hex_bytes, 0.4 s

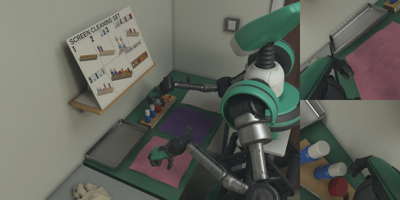R -12 949 1311, 18 94 29, -87 1 50, 60, tips 15 9 124, 24 84 125, 7 84 125, -10 40 66, -21 39 60. L 1 943 850, 1 100 0, 87 -1 -49, 47, tips 15 -16 124, 24 -77 125, 7 -78 125, -10 -40 66, -22 -39 60. Base. Camera 1029, -3 57 82, 100 5 0

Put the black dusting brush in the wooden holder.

6C07917AC8018827FB8078088577FA8007D08008007CB7FA8008007F3800800800800800800800800800836800800800800800800800800800800800800800800800800800800
